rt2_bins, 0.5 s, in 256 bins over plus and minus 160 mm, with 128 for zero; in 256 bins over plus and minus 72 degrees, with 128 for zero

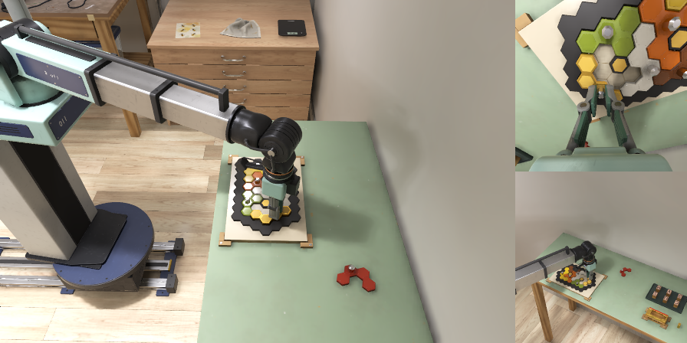R 782 -227 904, 0 0 -100, 25 97 0, 13. Base. Camera 826 -778 1606, -11 69 -72, 99 16 0

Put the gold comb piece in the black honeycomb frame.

0 128 128 124 128 128 128 170 128 128 128
